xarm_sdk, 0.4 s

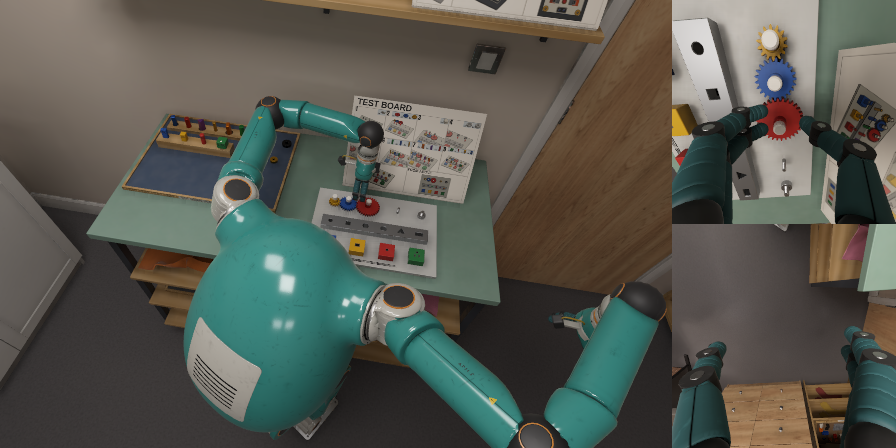R 272 -555 1013, 0 0 -100, 89 46 0, 126, tips 0 -75 146, 12 74 147, -12 74 147. L 467 95 885, 2 1 -100, 93 36 2, 34, tips 0 26 145, 12 -25 147, -12 -25 147. Base. Camera -279 -306 1824, 50 33 -80, 60 -80 5
right.set_servo_cartesian([271.6, -555.2, 1013.2, 179.9, -0.2, 117.3])
right.set_gripper_position(850)
right.move_thumb(0.0, -74.9, 145.6)
right.move_index(11.5, 73.7, 146.7)
right.move_middle(-11.5, 73.7, 146.7)
left.set_servo_cartesian([467.0, 94.6, 885.3, 178.9, 0.1, 111.1])
left.set_gripper_position(230)
left.move_thumb(0.0, 25.9, 145.3)
left.move_index(11.5, -25.4, 146.7)
left.move_middle(-11.5, -25.1, 146.7)
base.move(0.0, 0.0, 0.0)

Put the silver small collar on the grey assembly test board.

right.set_servo_cartesian([271.7, -555.1, 1013.4, 180.0, -0.2, 117.3])
right.move_index(11.5, 73.6, 146.8)
right.move_middle(-11.5, 73.6, 146.8)
left.set_servo_cartesian([463.7, 214.0, 885.1, 179.3, -0.3, 111.1])
left.set_gripper_position(231)
left.move_thumb(0.0, 25.9, 144.6)
left.move_index(11.5, -25.4, 146.8)
left.move_middle(-11.5, -25.6, 146.8)
